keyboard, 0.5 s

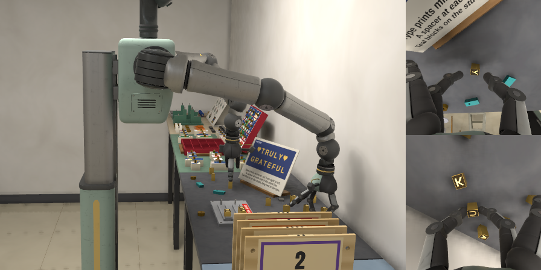R 423 580 1615, -4 100 3, -76 -5 64, 19, tips 0 -20 145, 23 102 129, 0 16 147, -23 103 129. L 133 555 1997, 0 100 5, -11 5 -99, 38, tips 0 29 145, 23 -101 131, 0 -27 146, -23 -102 129. Base. Camera 611, 0 19 98, 100 -2 0

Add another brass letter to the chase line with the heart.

R> a22 r17 w4 q4 j1 x19 thumb 0 10 -5 index 0 -6 5 middle 0 -17 -9 ring 0 -6 5
